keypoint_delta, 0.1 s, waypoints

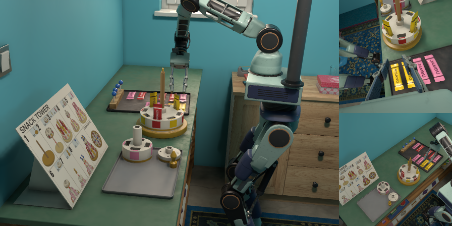R 57 636 1833, -5 75 -66, -100 1 8, 45. Base. Camera 1518, 1 39 92, 100 -2 0

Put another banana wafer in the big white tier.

R478553567497471472497470471 B500501500
